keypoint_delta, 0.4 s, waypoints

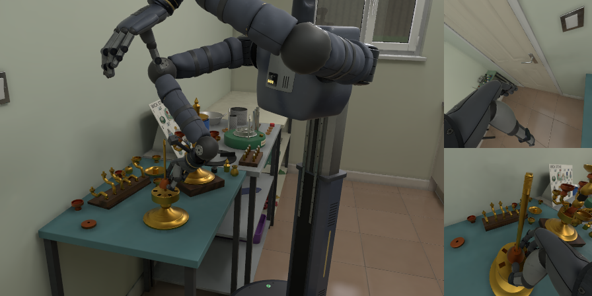R -172 536 1127, -47 87 -17, -31 2 95, 20, tips 17 22 107, 17 69 108, 6 45 62, -10 43 56, -22 42 51. L -184 108 809, 0 100 0, 84 0 54, 96, tips 15 12 123, 21 -106 124, 4 -106 125, -13 -107 122, -28 -104 102. Base. Camera 656, 1 33 94, 100 -3 0

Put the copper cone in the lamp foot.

R500518501496500515506499486t501513495i502487495m500500501r500500500l501499500 L501500500
